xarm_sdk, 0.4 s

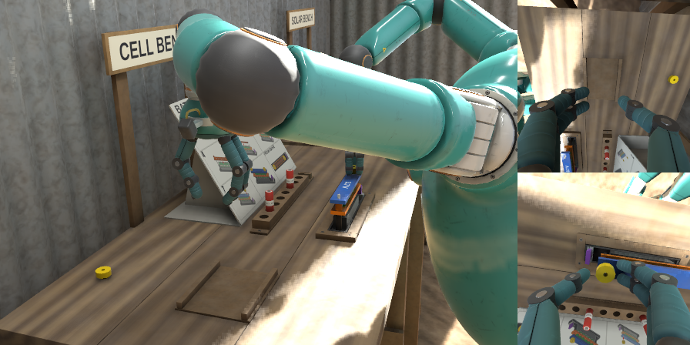R 385 -147 949, 0 -1 -100, -47 88 0, 38, tips 0 -28 145, 12 26 146, -12 27 146. L 382 337 1042, 0 0 -100, 96 27 0, 41, tips 0 29 145, 12 -28 147, -12 -28 147. Base. Camera -141 905 1322, 58 -76 -31, -80 -59 -4
right.set_servo_cartesian([384.7, -146.6, 948.8, -179.7, -0.2, -152.0])
right.set_gripper_position(253)
right.move_thumb(0.0, -28.2, 144.9)
right.move_index(11.5, 26.2, 146.0)
right.move_middle(-11.5, 26.6, 146.3)
left.set_servo_cartesian([381.6, 336.6, 1042.0, 180.0, 0.2, 105.7])
left.set_gripper_position(273)
left.move_thumb(0.0, 29.3, 145.4)
left.move_index(11.5, -28.4, 146.7)
left.move_middle(-11.5, -28.4, 146.8)
base.move(0.0, 0.0, 0.0)

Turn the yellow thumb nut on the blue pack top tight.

right.set_servo_cartesian([386.4, -144.3, 951.6, -179.8, -0.2, -103.5])
right.set_gripper_position(254)
right.move_thumb(0.0, -28.0, 144.7)
right.move_index(11.5, 26.2, 145.9)
right.move_middle(-11.5, 26.5, 146.3)
left.set_servo_cartesian([381.5, 336.8, 1041.6, 180.0, 0.2, 105.7])
left.set_gripper_position(274)
left.move_thumb(0.0, 28.7, 145.3)
left.move_index(11.5, -28.5, 146.7)
left.move_middle(-11.5, -28.5, 146.8)
base.move(-0.1, -0.1, 0.0)
